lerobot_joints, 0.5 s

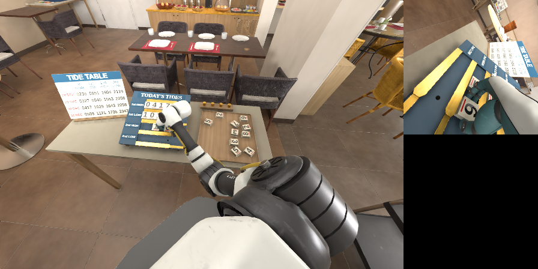R joints 24 6 95 19 -78 -49, 575 -244 87, 24 -24 -94, 71 70 0, 38, tips 15 19 125, 24 72 125, 7 72 125, -10 43 56, -22 42 51. Torso joints 359. Base. Head -40 50. Camera 65 -53 674, 47 -41 -78, -64 -77 2
{"j1.pos": 24.4, "j2.pos": 6.1, "j3.pos": 94.5, "j4.pos": 19.4, "j5.pos": -77.8, "j6.pos": -49.1, "grip.pos": 39, "thumb_x.pos": 14.6, "thumb_y.pos": 19.5, "thumb_z.pos": 124.5, "index_x.pos": 24.0, "index_y.pos": 71.9, "index_z.pos": 125.2, "middle_x.pos": 6.6, "middle_y.pos": 72.1, "middle_z.pos": 125.4, "ring_x.pos": -10.0, "ring_y.pos": 42.8, "ring_z.pos": 55.7, "little_x.pos": -22.0, "little_y.pos": 41.9, "little_z.pos": 51.0, "t1.pos": 358.7, "forward.pos": 0.0, "left.pos": 0.0, "turn_left.pos": 0.0, "pan.pos": -40.0, "tilt.pos": 50.0}

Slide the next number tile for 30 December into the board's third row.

{"j1.pos": 22.9, "j2.pos": 13.2, "j3.pos": 104.6, "j4.pos": 29.4, "j5.pos": -86.5, "j6.pos": -46.3, "grip.pos": 52, "thumb_x.pos": 14.7, "thumb_y.pos": 13.5, "thumb_z.pos": 124.5, "index_x.pos": 24.0, "index_y.pos": 79.9, "index_z.pos": 125.2, "middle_x.pos": 6.6, "middle_y.pos": 80.1, "middle_z.pos": 125.4, "ring_x.pos": -9.9, "ring_y.pos": 40.6, "ring_z.pos": 62.0, "little_x.pos": -21.2, "little_y.pos": 39.3, "little_z.pos": 58.0, "t1.pos": 358.8, "forward.pos": 0.0, "left.pos": 0.0, "turn_left.pos": 0.0, "pan.pos": -39.8, "tilt.pos": 49.9}
